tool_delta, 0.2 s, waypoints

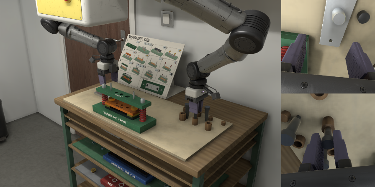R 226 550 1114, 0 100 0, -69 0 -72, 19. L -166 520 1381, -1 100 -1, 70 1 71, 66. Base. Camera 635, 0 39 92, 100 1 0

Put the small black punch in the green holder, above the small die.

R500500500500500500491 L534515544499500501500 B500500500
